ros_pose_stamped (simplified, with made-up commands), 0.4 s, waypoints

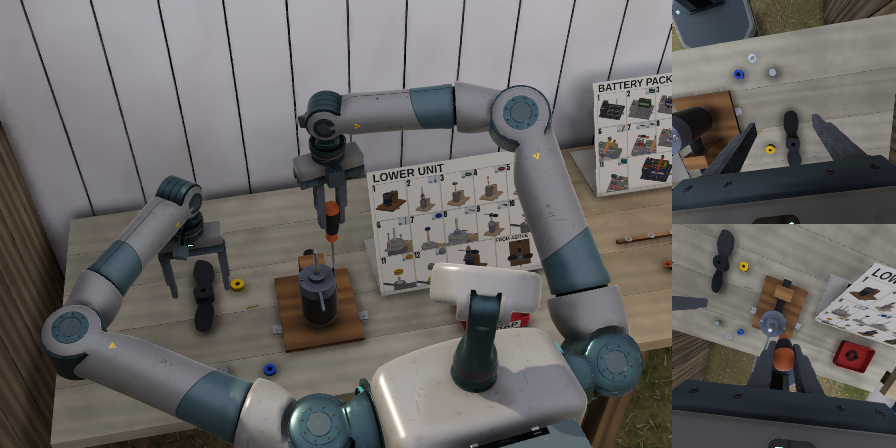R 560 89 1174, 0 0 -100, 10 -100 0, 29. L 590 374 1027, 0 0 -100, 10 100 0, 98. Camera -557 356 2287, 69 -17 -70, -27 -96 -3
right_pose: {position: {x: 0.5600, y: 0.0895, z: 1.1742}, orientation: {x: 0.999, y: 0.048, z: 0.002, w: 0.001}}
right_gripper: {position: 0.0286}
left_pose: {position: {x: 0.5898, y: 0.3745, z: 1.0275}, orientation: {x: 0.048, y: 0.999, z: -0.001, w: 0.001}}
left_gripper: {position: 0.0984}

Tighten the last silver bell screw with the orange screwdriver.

right_pose: {position: {x: 0.5612, y: 0.0874, z: 1.1741}, orientation: {x: 0.841, y: 0.541, z: 0.001, w: 0.001}}
right_gripper: {position: 0.0002}
left_pose: {position: {x: 0.5900, y: 0.3741, z: 1.0274}, orientation: {x: 0.048, y: 0.999, z: -0.001, w: 0.001}}
